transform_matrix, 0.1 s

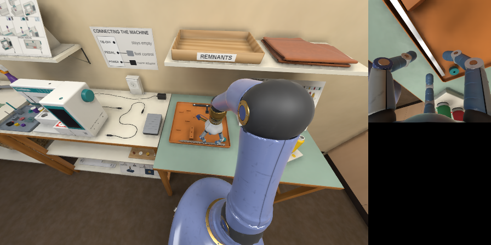R 423 59 865, -1 0 -100, 50 -87 0, 57, tips 0 -37 147, 32 18 147, -32 18 147. Base. Camera 17 160 1469, 64 7 -77, 11 -99 0
matrix: 0.867 0.499 -0.012 0.423 0.499 -0.867 -0.004 0.059 -0.012 -0.002 -1.000 0.865; gripper: 0.057; thumb: 0.000 -0.037 0.147; index: 0.032 0.018 0.147; middle: -0.032 0.018 0.147
base: 0.000 0.000 0.000

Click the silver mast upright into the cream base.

matrix: 0.868 0.497 -0.006 0.424 0.497 -0.868 0.001 0.059 -0.004 -0.004 -1.000 0.860; index: 0.031 0.018 0.146; middle: -0.032 0.019 0.147
